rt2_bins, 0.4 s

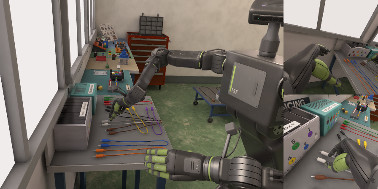R 541 -396 49, 45 -5 -89, -11 -99 0, 6, tips 15 32 125, 16 62 126, 6 44 74, -10 40 66, -21 39 59. L 526 162 191, -2 -85 -53, -96 17 -23, 96, tips 15 12 123, 21 -106 124, 4 -106 125, -13 -107 122, -28 -104 102. Base. Camera 833 653 602, -37 -86 -36, -92 38 6

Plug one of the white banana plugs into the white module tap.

0 122 128 123 128 128 126 238 128 128 128 128 128 128 128 128 128 128 128 128 128 128 128 128 128 128 128 128 128 0 128 128 128 128 128 128 128 128 128 128 128 128 128 128 128 128 128 128
